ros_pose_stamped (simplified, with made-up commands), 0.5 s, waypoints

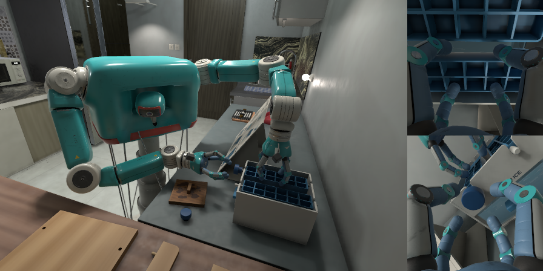R 419 121 107, 81 58 3, -1 7 -100, 50, tips 0 -32 123, 32 0 123, 0 32 123, -32 0 123. L 548 195 131, 1 -1 -100, -16 -99 0, 62, tips 0 37 123, 43 0 123, 0 -38 123, -38 0 123. Base. Camera 856 -293 504, -74 53 -42, 57 82 4
right_pose: {position: {x: 0.4194, y: 0.1211, z: 0.1070}, orientation: {x: -0.608, y: 0.338, z: -0.309, w: 0.648}}
right_gripper: {position: 0.0503}
right_thumb: {thumb_x: 0.0000, thumb_y: -0.0319, thumb_z: 0.1229}
right_index: {index_x: 0.0317, index_y: 0.0000, index_z: 0.1231}
right_middle: {middle_x: 0.0000, middle_y: 0.0318, middle_z: 0.1230}
right_ring: {ring_x: -0.0319, ring_y: 0.0000, ring_z: 0.1231}
left_pose: {position: {x: 0.5484, y: 0.1949, z: 0.1315}, orientation: {x: 0.997, y: -0.082, z: 0.005, w: 0.002}}
left_gripper: {position: 0.0620}
left_thumb: {thumb_x: 0.0000, thumb_y: 0.0369, thumb_z: 0.1229}
left_index: {index_x: 0.0431, index_y: 0.0000, index_z: 0.1228}
left_middle: {middle_x: 0.0000, middle_y: -0.0385, middle_z: 0.1231}
left_ring: {ring_x: -0.0385, ring_y: 0.0000, ring_z: 0.1232}
base: {forward: 0.0000, left: 0.0000, turn_left: 0.000}

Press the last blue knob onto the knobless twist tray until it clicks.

right_pose: {position: {x: 0.4342, y: 0.0821, z: 0.1066}, orientation: {x: -0.698, y: 0.101, z: -0.233, w: 0.670}}
right_gripper: {position: 0.0522}
right_thumb: {thumb_x: 0.0000, thumb_y: -0.0327, thumb_z: 0.1230}
right_index: {index_x: 0.0326, index_y: 0.0000, index_z: 0.1231}
right_middle: {middle_x: 0.0000, middle_y: 0.0330, middle_z: 0.1229}
right_ring: {ring_x: -0.0328, ring_y: 0.0000, ring_z: 0.1231}
left_pose: {position: {x: 0.5689, y: 0.1500, z: 0.1584}, orientation: {x: 0.996, y: -0.089, z: -0.003, w: 0.002}}
left_gripper: {position: 0.0680}
left_thumb: {thumb_x: 0.0000, thumb_y: 0.0409, thumb_z: 0.1229}
left_index: {index_x: 0.0401, index_y: 0.0000, index_z: 0.1227}
left_middle: {middle_x: 0.0000, middle_y: -0.0408, middle_z: 0.1226}
left_ring: {ring_x: -0.0409, ring_y: 0.0000, ring_z: 0.1231}
